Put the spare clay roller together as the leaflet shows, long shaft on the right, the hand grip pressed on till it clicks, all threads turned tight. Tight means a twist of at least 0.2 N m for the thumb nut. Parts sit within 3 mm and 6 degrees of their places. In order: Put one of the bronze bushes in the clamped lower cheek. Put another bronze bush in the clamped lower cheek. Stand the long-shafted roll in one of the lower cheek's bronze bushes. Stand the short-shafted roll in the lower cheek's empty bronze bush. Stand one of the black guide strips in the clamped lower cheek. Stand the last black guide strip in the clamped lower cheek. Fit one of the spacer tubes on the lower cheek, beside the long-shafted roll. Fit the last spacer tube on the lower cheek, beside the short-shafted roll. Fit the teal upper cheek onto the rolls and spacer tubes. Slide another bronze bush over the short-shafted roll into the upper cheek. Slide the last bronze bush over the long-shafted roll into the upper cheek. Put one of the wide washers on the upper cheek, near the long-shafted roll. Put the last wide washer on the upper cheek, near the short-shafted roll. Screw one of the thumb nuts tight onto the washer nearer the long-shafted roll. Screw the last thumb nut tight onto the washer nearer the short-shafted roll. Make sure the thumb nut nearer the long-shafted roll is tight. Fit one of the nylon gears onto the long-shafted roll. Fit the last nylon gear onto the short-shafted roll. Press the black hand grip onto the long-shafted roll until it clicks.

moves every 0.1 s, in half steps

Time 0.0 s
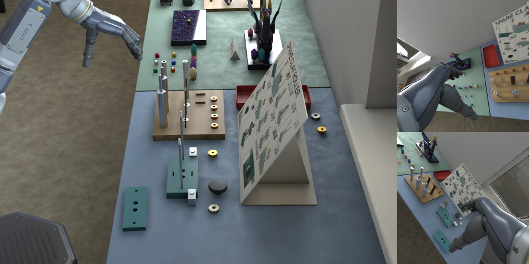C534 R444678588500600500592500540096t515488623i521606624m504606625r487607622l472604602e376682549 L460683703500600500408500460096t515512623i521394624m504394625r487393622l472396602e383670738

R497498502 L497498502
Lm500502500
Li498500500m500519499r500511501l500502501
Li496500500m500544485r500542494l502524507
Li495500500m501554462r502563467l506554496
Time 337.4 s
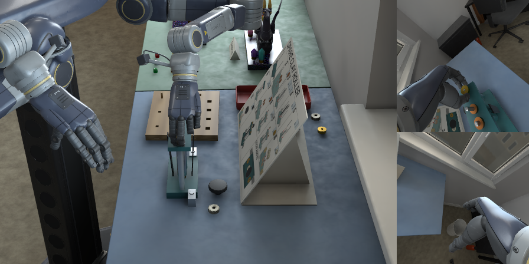C534 R441678495500600500590500456096t515488623i521606624m504606625r487607622l472604602e367683520 L482729580500600500512500599018t516469624i524436625m506436624r490459561l479460555e526687671

L500498500498576501500i499507498l500500498
L498498501498576501500r500500497l500499498
L498498501500576500500t499485495l500499498
L498498501500578500500e493520462
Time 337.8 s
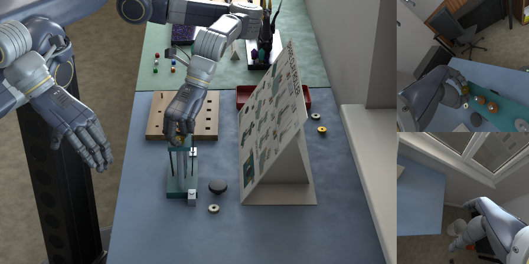C534 R441678495500600500590500456096t515488623i521606624m504606625r487607622l472604602e367683520 L482729579500600500564500577018t517469624i524436625m506437624r490460558l479459553e526694670

L498498501500578500500t498485495r499499498l500499498
L498498501500576500500
L497498502500576500500e485500437
L497498502500578500500t496485495m500504499r500498499e484484435
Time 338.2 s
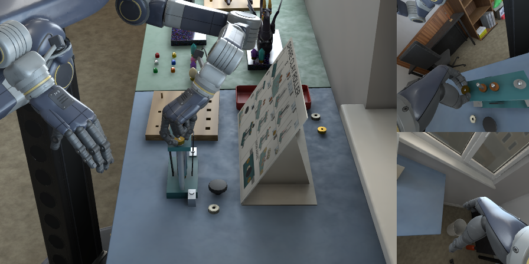C534 R441678495500600500590500456096t515488623i521606624m504606625r487607622l472604602e367683520 L482729579500600500595500530018t519469624i523435625m506438624r490459556l478459551e523696659

L497498502500578500500e480472430
L498498504499578498500t496489497i499505499m500502499r500499500
L498498504501578497500t498497499i500502499m500500499r500501500
L498498504502570499500t499501500i500500499m500499500e467480435
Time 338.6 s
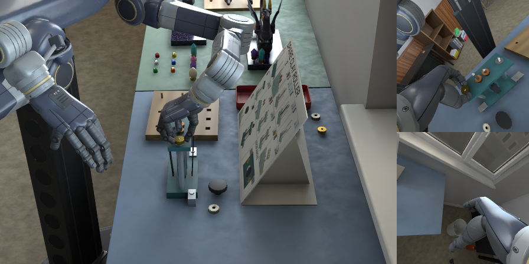C534 R441678495500600500590500456096t515488623i521606624m504606625r487607622l472604602e367683520 L482729579499600500596501474019t520470624i523435625m505437624r490458556l478458551e518692644

L497498502502542499500t498502500i500498500m500498500r500501500
Lt499503500i500497500m500497500
hold
Lt499501500i500499500
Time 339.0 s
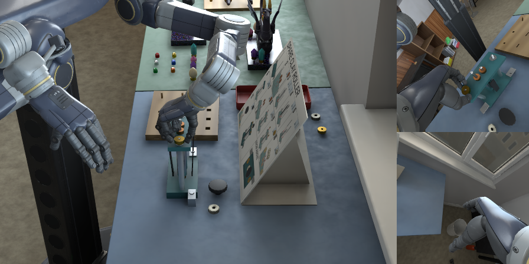C534 R441678495500600500590500456096t515488623i521606624m504606625r487607622l472604602e367683520 L482729579499600500593501462025t519473624i523432625m505434624r490459556l478459551e515690639

Lt498501500m500499500r500501502l500501501
Lt497502500i500499501m501498501r500501504l501503503
Lm501498501l501502505
Lt498502500m501498501r500500506
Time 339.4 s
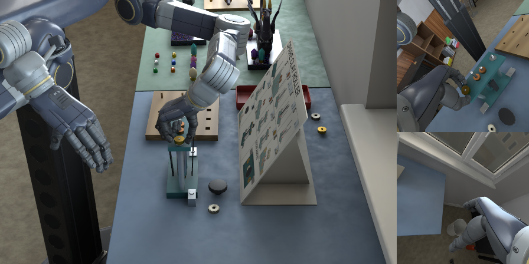C534 R441678495500600500590500456096t515488623i521606624m504606625r487607622l472604602e367683520 L482729579500600501593500462028t517475624i524431626m506432625r490460560l479461555e515690639

Ll500500502
Lr500500504l500500502
Lt499500500m500499500
Lr500500502l500500502
L499490503
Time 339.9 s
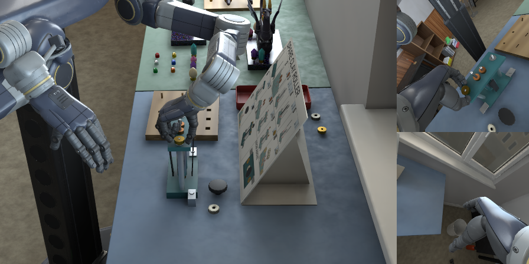C534 R441678495500600500590500456096t515488623i521606624m504606625r487607622l472604602e367683520 L482729579500600501593500462030t515475624i524431626m506431625r490460565l478461558e515690639

L499478503l501500502e500480496
L501462509497498499500e508460509
L504448518497492499500e514462519
L516446537496486500500e523476542
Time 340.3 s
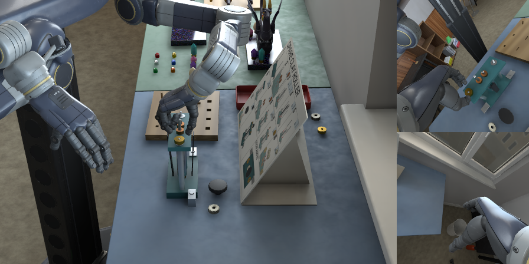C534 R441678495500600500590500456096t515488623i521606624m504606625r487607622l472604602e367683520 L483721580500600499594500465030t515475624i524431626m506431625r490460566l479461559e517683642

L531456558496482500500e534486571
L552468574496478500500e537494590
L567478579496474500500e533504599
Re499500498 L577484572495472503500e523500599
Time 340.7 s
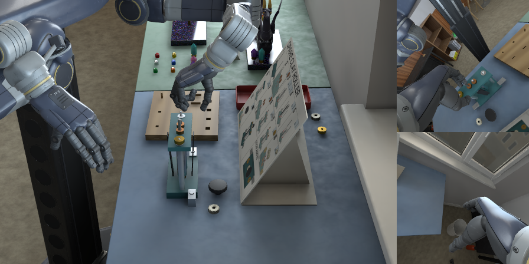C534 R441678495500600500590500456096t515488623i521606624m504606625r487607622l472604602e367683520 L494714595501600496598498481030t515475624i524431626m506431625r490460566l479461559e525682661

L584482561495470503500e514476592
L591480552496468500500e506474583
L595474547496466500500e502482564
L595474545496466500500e498488555
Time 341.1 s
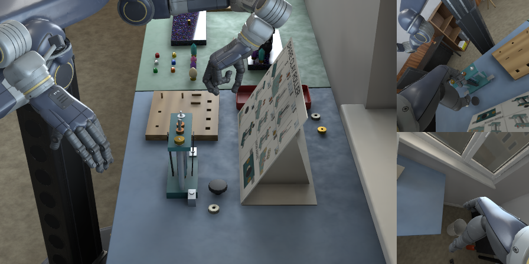C534 R441678495500600500590500456096t515488623i521606624m504606625r487607622l472604602e367683520 L514710606501600492600500505030t515475624i524431626m506431625r490460566l479461559e527678680

L595470540496466500500
L594470539496464498500
L594470539495464496500
L594470539495464496500e494478525
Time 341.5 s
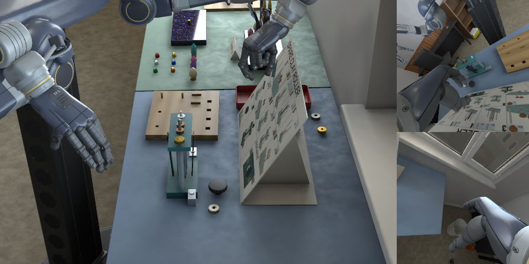C534 R441678495500600500590500456096t515488623i521606624m504606625r487607622l472604602e367683520 L535703614504599488595500532030t515475624i524431626m506431625r490460566l479461559e526675688

L595472540494464494500e493476523
L594480546493464493500e495484522
L591488550492466491500e495492522
L589502553492466491500e494500525
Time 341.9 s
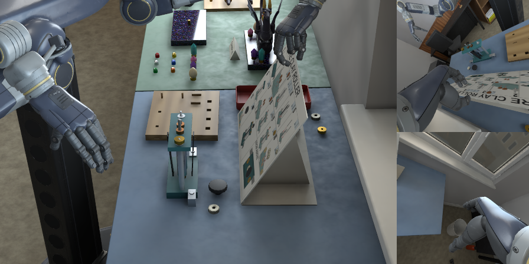C534 R441678495500600500590500456096t515488623i521606624m504606625r487607622l472604602e367683520 L557699623512598486582499557030t515475624i524431626m506431625r490460566l479461559e525672694

L585518558491468489500e494510532
L573540561491468489500e491528546
L560560559489470490500e487538555
L544578553489472490500e485558556
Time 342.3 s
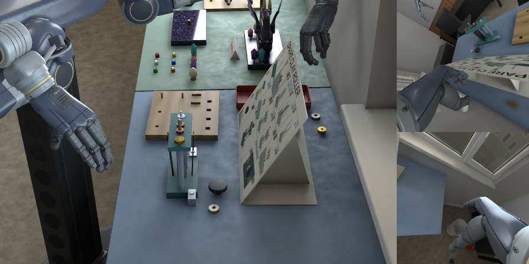C534 R441678495500600500590500456096t515488623i521606624m504606625r487607622l472604602e367683520 L574707636522596483566498575030t515475624i524431626m506431625r490460566l479461559e523677703

L533588546490474487500
L523596538491478489500
L516600530490482492500
L510604524493488493500e475566527
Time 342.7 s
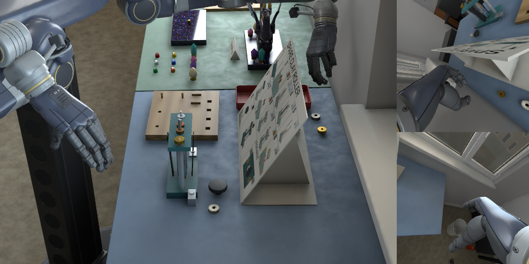C534 R441678495500600500590500456096t515488623i521606624m504606625r487607622l472604602e367683520 L580728644532593480552500585030t515475624i524431626m506431625r490460566l479461559e517693714

L506604517496494493500e479556515
L503602512497500495500e485552502
L501600509e489550493
L500580507499500498500e492540491
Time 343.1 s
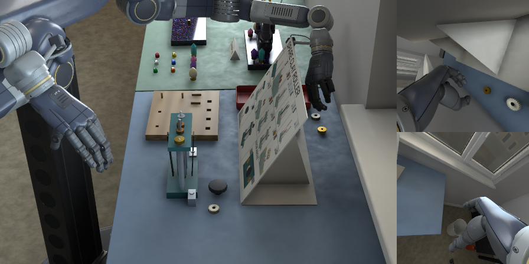C534 R441678495500600500590500456096t515488623i521606624m504606625r487607622l472604602e367683520 L582751647536591479550500586030t515475624i524431626m506431625r490460566l479461559e514705716

L499552503e495526491
L498526501
L498510501
hold
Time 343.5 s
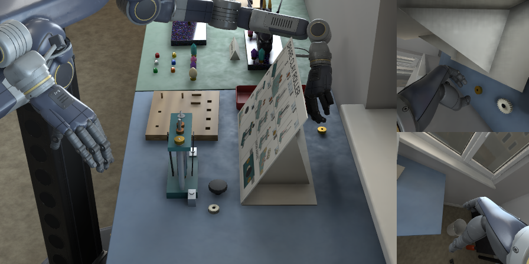C534 R441678495500600500590500456096t515488623i521606624m504606625r487607622l472604602e367683520 L582759647536591479550500587030t515475624i524431626m506431625r490460566l479461559e513709715

hold
hold
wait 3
L498496501
hold
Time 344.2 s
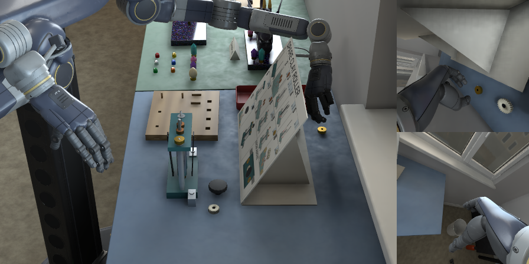C534 R441678495500600500590500456096t515488623i521606624m504606625r487607622l472604602e367683520 L582759647536591479550500587030t515475624i524431626m506431625r490460566l479461559e513709715

L498498501
hold
Li500499500
Lt500505501i500493501m499505497
Lt499516502i497481502m499517485
Lt500528501i496471500m499523469
Lt500530498i495473497m500518460
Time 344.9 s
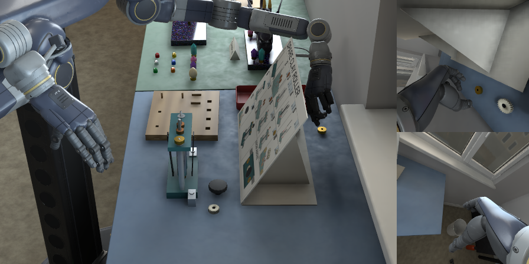C534 R441678495500600500590500456096t515488623i521606624m504606625r487607622l472604602e367683520 L582759647536591479550500587047t515491626i521411628m505448608r490460566l479461559e513709715

Lt501521497i494483496m501508468
Lm501503485
Lm501501494
Lm500500497
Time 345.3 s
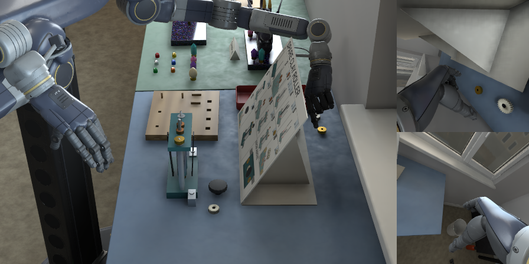C534 R441678495500600500590500456096t515488623i521606624m504606625r487607622l472604602e367683520 L582759647536591479550500587071t515512623i515394624m506457576r490460566l479461559e513709715

L498500501t500496501i500505501
L498504501t500489501i500512502
L497510499t500487501i500512501
L498518501t500488500i500513500
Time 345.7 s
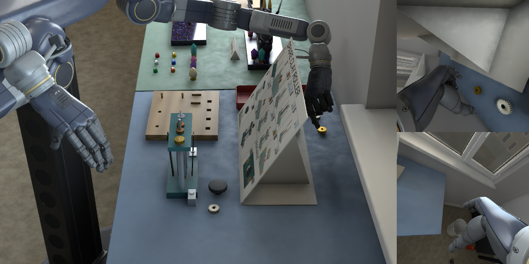C534 R441678495500600500590500456096t515488623i521606624m504606625r487607622l472604602e367683520 L582760647536591479550500587053t516500625i515407625m506457575r490460566l479461559e513709715

L499524503t500488500i500512500
L499522503t499487500i499513500
L498516501t500487500i500513500
L498508501t500489500i500511500
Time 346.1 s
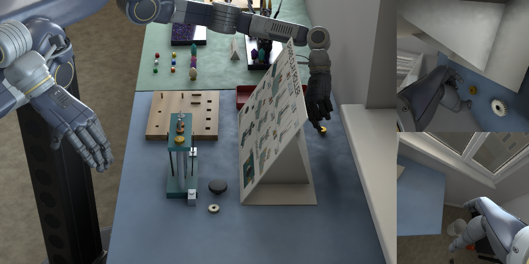C534 R441678495500600500590500456096t515488623i521606624m504606625r487607622l472604602e367683520 L582765647536591479550500587030t515485625i515424625m506457575r490460566l479461559e512712713

Lt500492500i500505500
Lt500498500i500503500
Lt500498500
Lt500498499i500505499m500500499
Lt500492498i501510498m500500497r500500498l500499498
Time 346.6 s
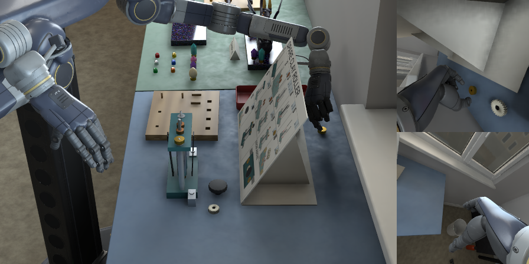C534 R441678495500600500590500456096t515488623i521606624m504606625r487607622l472604602e367683520 L582765647536591479550500587021t515479624i515428625m506457574r490460566l479461559e512712713

Lt500497500i500503500m500499500r499500500l500499500
Lt500502501i500497501m500500501r500500501l500500501
L498500501m500500502r500500501
L498506504t500502500
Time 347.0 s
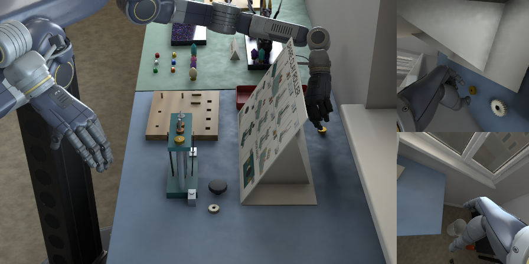C534 R441678495500600500590500456096t515488623i521606624m504606625r487607622l472604602e367683520 L582765647536591479550500587020t515478624i516430625m506457574r490460566l479461560e512712713

L496514505i499499500
L496518505
L499520506t500495500i500505500
L498518504i500505500
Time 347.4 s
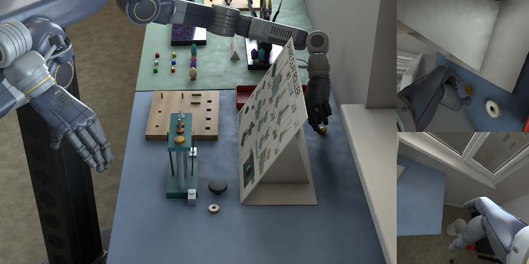C534 R441678495500600500590500456096t515488623i521606624m504606625r487607622l472604602e367683520 L582769648536591479550500587019t515477624i515430625m506457574r490460566l479461560e511714713

L498512501i500505500
Lt500496500i500505500
L498500501t500496500i500505500
Lt500501500i500501500
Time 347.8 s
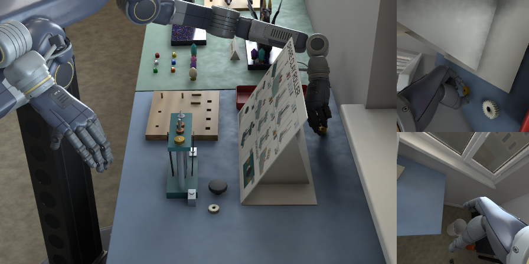C534 R441678495500600500590500456096t515488623i521606624m504606625r487607622l472604602e367683520 L582771648536591479550500587012t515473625i515435626m506457574r490460566l479461560e511715712

Lt500494499i501507498m500500499r500500499l500500499
Lt501487497i502513496m500500497r500500497l500500497
Lt501482495i502516495l501500497
L498498501i502516495m500500497r500500497
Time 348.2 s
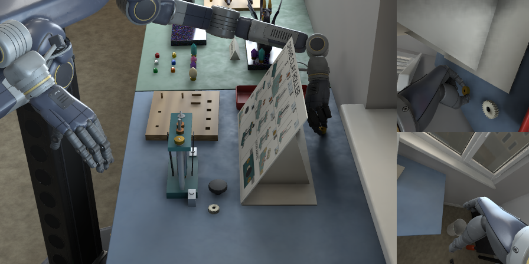C534 R441678495500600500590500456096t515488623i521606624m504606625r487607622l472604602e367683520 L582771648536591479550500587010t515472624i515436625m506457572r490460564l479461557e511715712

L498490501t502482495i503517495m500500497r500500497l501499498e504490502
L498476501m500500497r500500497l501500498e504484507
L498460501i503517494m500500497r500500497l500500498e505480509
L498444501t501483495i502518494m500500497r500500497l500500498
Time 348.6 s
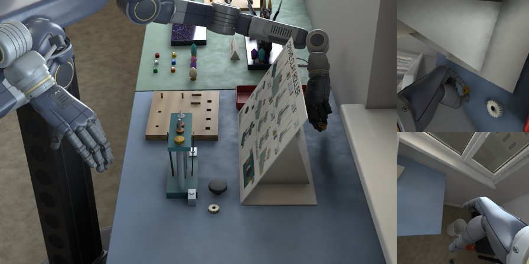C534 R441678495500600500590500456096t515488623i521606624m504606625r487607622l472604602e367683520 L582766648536591479550500587010t515471624i516436626m506456568r490460561l479461555e512712714

L498420501
L497404499i502517494m500500497r500499497l500499498
L497396499e512450512
L496396498e512446509
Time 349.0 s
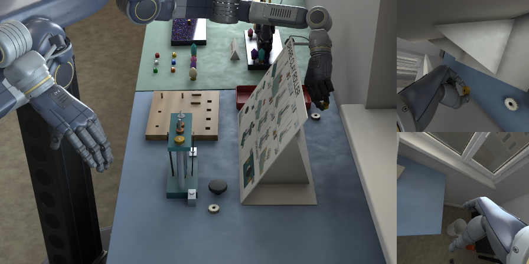C534 R441678495500600500590500456096t515488623i521606624m504606625r487607622l472604602e367683520 L581746647537591479550500587010t515471624i515436625m506456565r490459557l479460552e513703717

L494396494m500499498r499499499l500499499e512446504
L491396494e512450500
L488396491e511450498
L481398488r500498499e507448500
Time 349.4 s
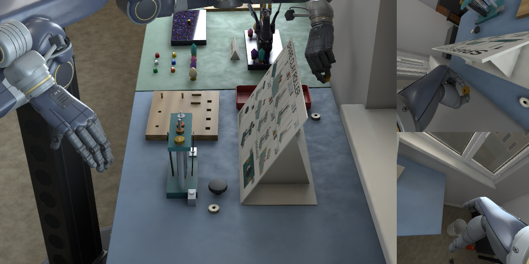C534 R441678495500600500590500456096t515488623i521606624m504606625r487607622l472604602e367683520 L580723646536591479550500587010t515471624i515436625m506455563r490458557l478459551e515692718

L471400483e506452499
L459408478e502454503
L440424471500502500500
L424442467
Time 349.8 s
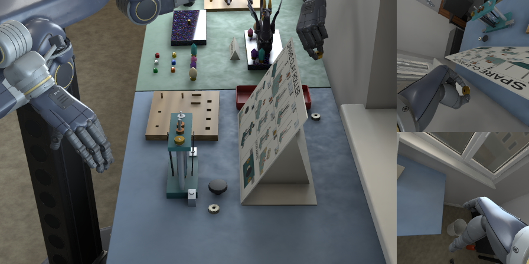C534 R441678495500600500590500456096t515488623i521606624m504606625r487607622l472604602e367683520 L571704641536591479550500586010t515471624i515436625m506455563r490457556l478459551e515682720

L413462465500508500500
L406480466498512501500e489496516
L403492468498514501500e491496512
L401498469500516500500e494502509
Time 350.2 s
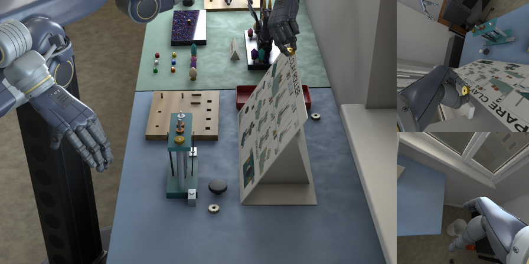C534 R441678495500600500590500456096t515488623i521606624m504606625r487607622l472604602e367682520 L551698633535591476557500582010t515471624i515436625m506455563r490457556l478459551e512680723

L401502469498518501500e496504505
L402504471498520501500e498506504
L401506472500520500500e502502496
L400508470500520500500e506506494
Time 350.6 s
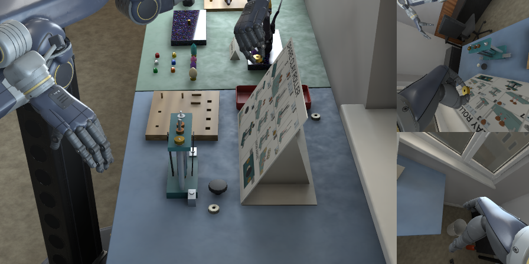C534 R441678495500600500590500456096t515488623i521606624m504606625r487607622l472604602e367683520 L529699626531591471568500573010t515471624i515436625m506455563r490457556l478459551e512681724

L401510472498520501500e509506488
L401512472498520501500e510504487
L402516474500518500500e514498480
L403520472501518502500e518496475
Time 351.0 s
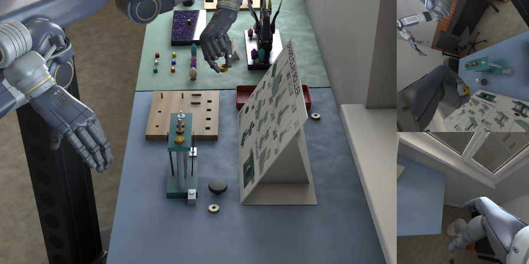C534 R441678495500600500590500456096t515488623i521606624m504606625r487607622l472604602e367683520 L507702619527590467578499563010t515471624i515436625m506455563r490457556l478459551e514681721

L406526473499518503500e519498470
L409534474498516501500e520502467
L419550479498514501500e518510468
Re499498498 L436562483500512500500e515518472
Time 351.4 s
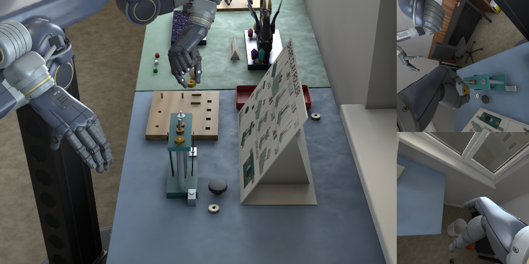C534 R441678495500600500590500456096t515488623i521606624m504606625r487607622l472604602e367683520 L487711613522591464585500553010t515471624i515436625m506455563r490457556l478459551e518681714

L459564490
L479560496498502501500
L492542502e497522502
L498526504e497508507
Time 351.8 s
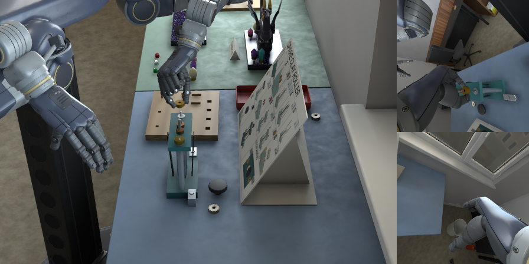C534 R441678495500600500590500456096t515488623i521606624m504606625r487607622l472604602e367683520 L481723611521591463587500550010t515471624i515436625m506455563r490457556l478459551e519686712

hold
L499502503
hold
hold
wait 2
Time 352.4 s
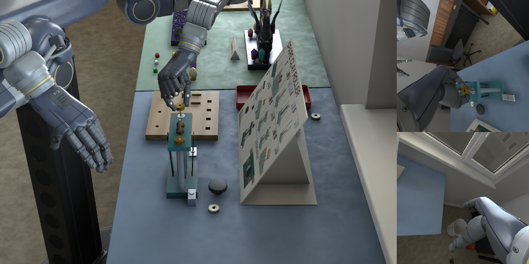C534 R441678495500600500590500456096t515488623i521606624m504606625r487607622l472604602e367683520 L481725611521591463587500550010t515471624i515436625m506455563r490457556l478459551e519686713

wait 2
L500502500
L502506499
L500506500
L499506503
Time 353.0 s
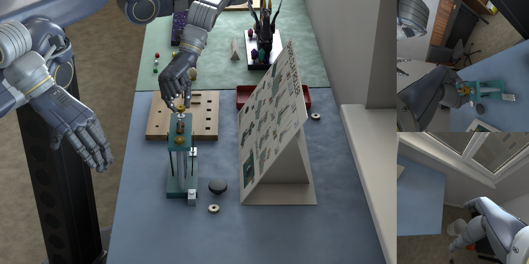C534 R441678495500600500590500456096t515488623i521606624m504606625r487607622l472604602e367683520 L482726610521591463586500550010t515471624i515436625m506455563r490457556l478459551e519687712

L499506503
L499506503
L499506503
L499508503
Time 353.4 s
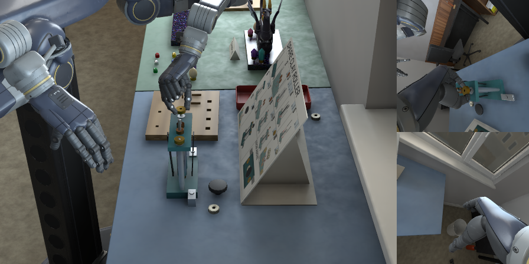C534 R441678495500600500590500456096t515488623i521606624m504606625r487607622l472604602e367683520 L482727611521591463586500550010t515471624i515436625m506455563r490457556l478459551e519688713

L499508503
L498506501
hold
hold
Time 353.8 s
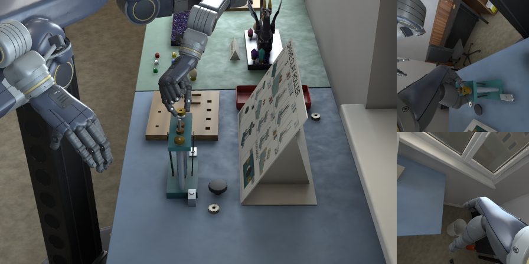C534 R441678495500600500590500456096t515488623i521606624m504606625r487607622l472604602e367683520 L482729611521591463587500550010t516471624i515437625m506455563r490457556l478459551e519689713

hold
Lt501488497i502512497
Lt500496499i500503499
Lt500501500i500499500
Lt500502500i500498500
Lt500503500i500497500
Lt500504500i500496500m500500501
Li500496500m500501505r500500503l500501504
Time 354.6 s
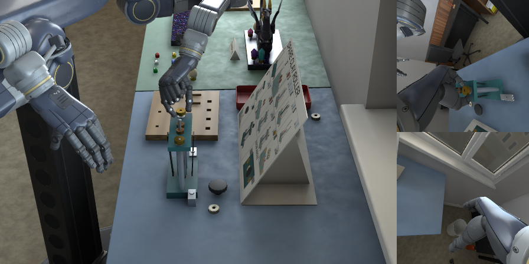C534 R441678495500600500590500456096t515488623i521606624m504606625r487607622l472604602e367683520 L482729610521591463587500550017t516476625i515432626m506456564r490457556l478459551e519689712

L498500504m500502507r500501504l500501503
Lm500501507r500502507l501502506
Lm500500506r500501503l501501504
L499496503m500499503r500500502l501501504
